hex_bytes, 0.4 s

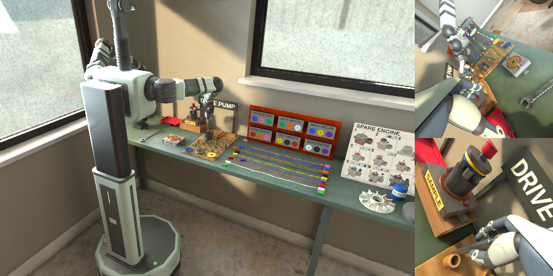R 20 766 1736, 1 100 0, 14 0 99, 16, tips 13 25 104, 20 54 105, 5 54 105, -8 34 56. L -350 625 1808, 0 100 0, -92 0 39, 81, tips 13 10 103, 18 -89 104, 3 -89 105, -11 -90 102. Base. Camera 1638, 1 46 89, 100 -2 0

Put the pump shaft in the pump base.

800800800800800800F3480283E8018017A98028007A1802800800800800800800800800800000800800800800800800800800800800800800800800800
